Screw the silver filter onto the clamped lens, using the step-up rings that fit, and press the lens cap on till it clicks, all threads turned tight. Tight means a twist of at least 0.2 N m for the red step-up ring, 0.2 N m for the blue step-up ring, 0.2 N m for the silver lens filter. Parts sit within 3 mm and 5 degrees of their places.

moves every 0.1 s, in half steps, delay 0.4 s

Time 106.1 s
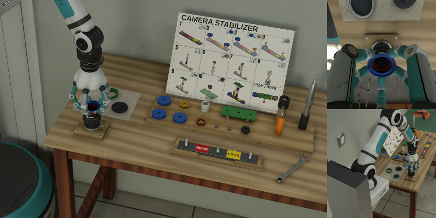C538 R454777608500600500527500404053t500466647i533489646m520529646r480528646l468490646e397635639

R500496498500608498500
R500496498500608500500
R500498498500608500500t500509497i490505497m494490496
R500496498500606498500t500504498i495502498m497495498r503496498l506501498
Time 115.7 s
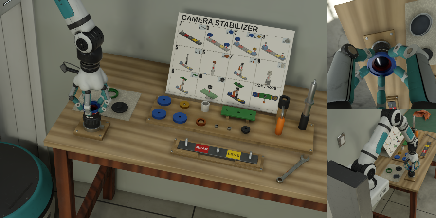C538 R454777608500600500600500509053t500466646i533488646m520528646r480527646l468490646e397635638

R500496500502608500500
R500498498500608498500
R500496498500608498500
R500496500500606498500
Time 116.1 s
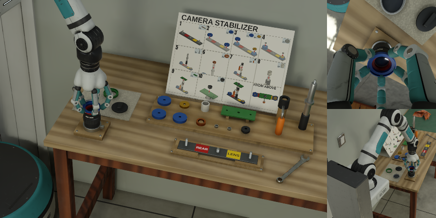C538 R454777608500600499576500436053t500466646i533489646m520528646r480527646l468490646e397635639

R500498498500606498500
R500496498500608498500i487506495m492486495l516504494
R500496498500608498500
R500496498500608500500
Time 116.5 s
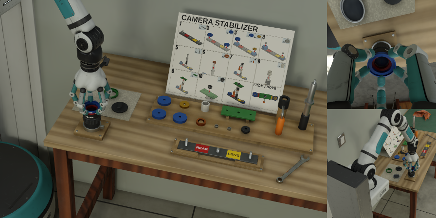C538 R454777608500600500507500400053t500466646i533489646m520528646r480527646l468490646e397635639

R500496498500608500500
R500496498500608498500
R500496498500606498500
R500496498500604498500i487508495m490487494r507486495l516502494
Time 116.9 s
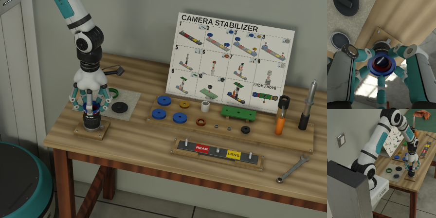C538 R454777608500600500434500425053t500466646i533489646m520528646r480527646l468490646e397635639

R497496497500578500500
R498498499500538500500i488509495m485492494r503483495l518495494
R500498498i489511495m483495494r500481494l520491494
hold
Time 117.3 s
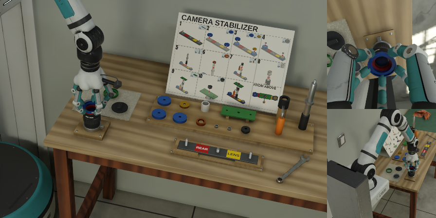C538 R454777608500600500400500493053t500466646i533487646m522527647r482529646l468492646e397635639

Ri490510495l517500493
R498498499500502500500t500505498i495505498m493496498r502492497l508501497
R496498499500496500500t500499500i500499500m501498500r503502500l499502500
R496490499500494498500m501499500r505503500
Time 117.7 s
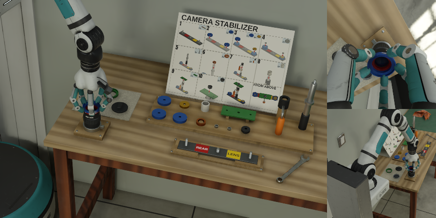C538 R454777608500600500404500527053t500466646i532487646m525524646r485532647l468490647e397635639

R496480499r503501500
R497464503500482500500t500500499i500500499r503501500l500501500
R496452509500454500500t500499500i501500500m500501500r502501500l499500500
R494456528500426500500t500495500i506500500m501505500r496503500l495498500
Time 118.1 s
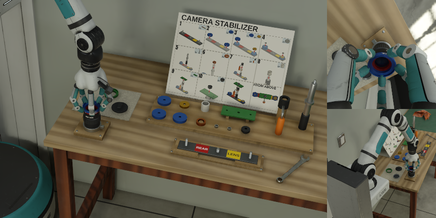C538 R454777608500600500403500524054t500466646i532487646m525525647r480530647l467489647e397635639

R492466551500406500500t500493501i507500501m501508500r493503500l493497500
R489486566500394502500m500507500
R490508568500392500500t500497500m499505500r496501499
R489528566500392500500
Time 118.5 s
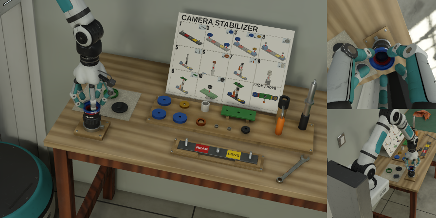C538 R454771609501600500400501507055t500465646i532486646m526525646r483532647l466490647e394631641

R490538562500392500500i501501500r498500500
R491546556500392500500
R491554547500392500500
R491560539500392500500l501500500
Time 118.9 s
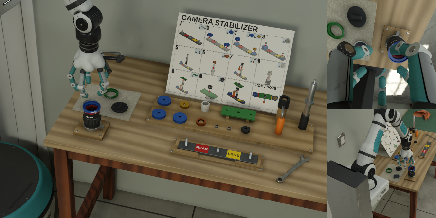C538 R452768621500600500422500438067t500458647i539486647m526532647r477535647l460487647e392626647

R493566530500392500500r500499500
R495562522500392500500
R496552511500392500500
R497536505500406500500
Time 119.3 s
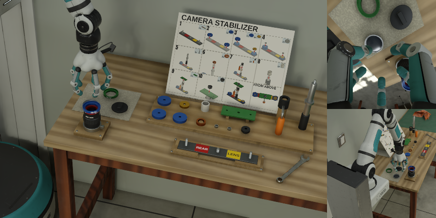C538 R451778634500600499490499400068t500458647i540487647m525534647r475535647l459487647e397630651

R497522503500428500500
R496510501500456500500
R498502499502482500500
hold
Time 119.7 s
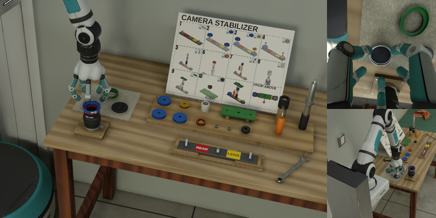C538 R450791639500600499565500424068t500458647i540487647m525534647r475534647l460487647e404638652

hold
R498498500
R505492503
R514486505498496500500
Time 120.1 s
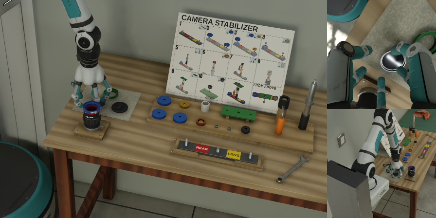C538 R450794639500600500588500452068t500458647i540487647m525534647r475534647l460487647e406640651

R529490510498482500500
R539498515500468500500
R529506511500464500500
R515508505500468500500
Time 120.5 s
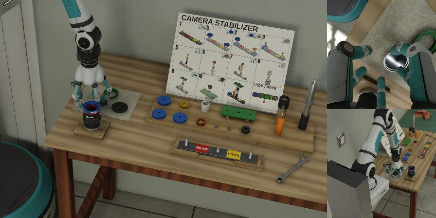C538 R450794639500600500588500452068t500458647i540487647m525534647r475534647l460487647e406640652

R504504501501480498500
hold
hold
hold
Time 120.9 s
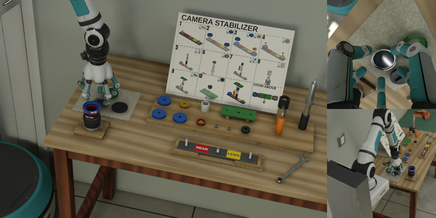C538 R457793642500600499595500469068t500458647i540487647m525534647r475534647l460487647e408642654

R498512499500500502500
R498524499t500502500i498500500m498499500r502498500l503501500
R498524500t500505500i495501500m497496500r504496500l506502500
R498514500m497496500r503496500
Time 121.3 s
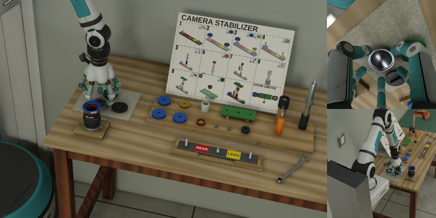C538 R458794642501600500598499478068t500458647i540487647m525534647r475534647l460487647e408643654

Rt500505500i495502500m497496500r503495500l506502500
R496502499t500505500i495502500m497496500r503496500l505502500
Rt500505500i495502500m497496500r503496500
Rt500502499i496501498m498497498r502497498l505502498
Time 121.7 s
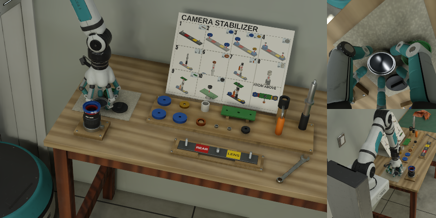C538 R458798642499600500598501478064t500460646i538487647m524533647r477532647l463488647e411646653

Rt500505498i492503497m495493497r505493497l509503497
Rt500508497i488504495m492490495r508489495l514504495
R496498501t500508497l513504495
R496490501
R498476499500496500500
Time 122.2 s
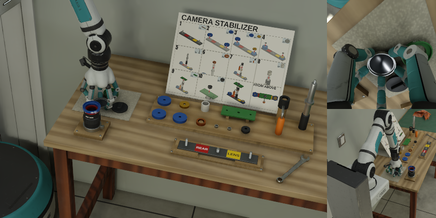C538 R458799642500600500598500478055t500465647i534489647m521529647r479529647l466489647e411646653

R497460497500474500500
R496448493500446500500
R496440484500422500500
R494436477500408500500
